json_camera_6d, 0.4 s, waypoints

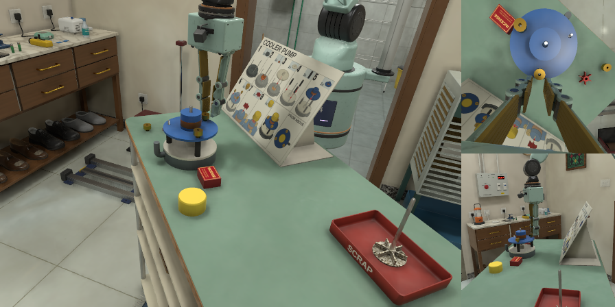R -57 -135 949, -9 86 50, -81 -35 46, 26. Camera 499, 8 -86 -50
{"arm": {"position": [-0.057, -0.135, 0.949], "rotation": [-0.575, 0.362, -0.733, -0.813, -0.351, 0.464], "gripper": 0.026}}

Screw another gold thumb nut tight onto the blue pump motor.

{"arm": {"position": [-0.071, -0.127, 0.933], "rotation": [-0.568, 0.377, -0.731, -0.819, -0.345, 0.458], "gripper": 0.026}}
